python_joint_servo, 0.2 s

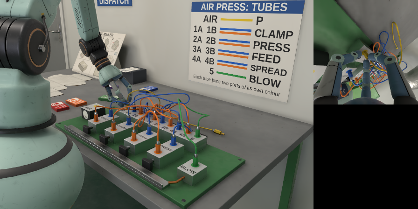R joints -26 39 109 -48 52 149, 418 63 63, 4 -58 -82, 9 -81 58, 17, tips 0 -20 147, 9 10 145, -13 10 147. Torso joints 292. Base. Camera -350 -575 406, 79 51 -34, 54 -84 0
arm.servo_j([-0.447, 0.684, 1.906, -0.831, 0.901, 2.598])
arm.gripper.move(0.017)
arm.move_thumb(0.000, -0.020, 0.147)
arm.move_index(0.009, 0.010, 0.145)
arm.move_middle(-0.013, 0.010, 0.147)
torso.move(0.292)
base.move(0.000, 0.000, 0.000)

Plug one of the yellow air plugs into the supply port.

arm.servo_j([-0.450, 0.678, 1.906, -0.825, 0.904, 2.593])
arm.gripper.move(0.022)
arm.move_thumb(0.000, -0.022, 0.147)
arm.move_index(0.011, 0.013, 0.145)
arm.move_middle(-0.015, 0.012, 0.146)
